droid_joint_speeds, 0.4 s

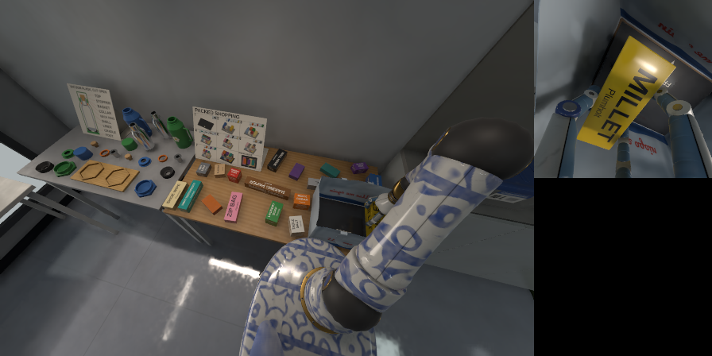R joints 20 34 -10 118 12 29 -130, 412 -198 135, 0 0 -100, 0 100 0, 76, tips 0 -46 154, 39 24 153, -40 24 153. Torso joints 574. Base. Camera 10 169 847, 55 14 -83, 26 -97 0

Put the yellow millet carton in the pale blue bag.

[0.14, 0.21, 0.15, 0.04, 0.08, -0.29, -0.09, 0.57, 0.000, 0.000, 0.000, 0.000, 0.000, 0.000, 0.000, 0.000, 0.000, 0.000, 0.000, 0.000, 0.000]
